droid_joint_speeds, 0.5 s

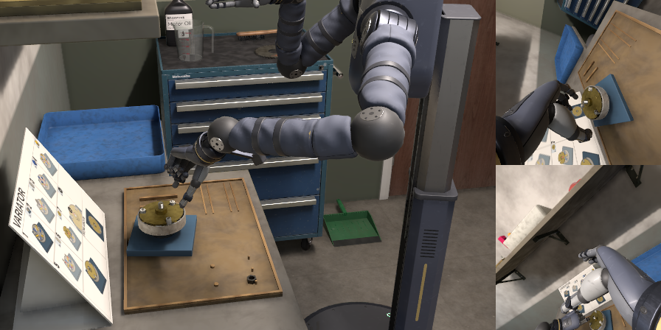R joints 41 13 -36 143 16 -72 106, 426 53 1418, 21 97 -11, 96 -19 19, 96, tips 15 -12 123, 21 106 124, 4 106 125, -13 107 122, -28 104 102. L joints 16 78 -33 108 84 -34 -58, 508 372 1059, 45 19 -87, -40 92 0, 48, tips 15 -3 124, 15 -89 124, 6 -44 74, -10 -41 66, -21 -39 60. Torso joints 879. Camera 218 1548 1769, 10 -88 -47, -99 -11 0

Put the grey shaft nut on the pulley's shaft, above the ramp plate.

[0.00, 0.00, 0.00, 0.00, 0.00, 0.00, 0.00, 0.00, 0.000, 0.000, 0.000, 0.000, 0.000, 0.000, 0.000, 0.000, 0.000, 0.000, 0.000, 0.000, 0.000, 0.000, 0.000, -0.37, 0.32, -0.03, 0.21, -0.88, 0.31, 1.56, 0.79, 0.004, -0.037, -0.032, 0.005, 0.036, -0.028, 0.000, 0.000, 0.000, 0.000, 0.000, 0.000, 0.000, 0.000, 0.000, 0.000]
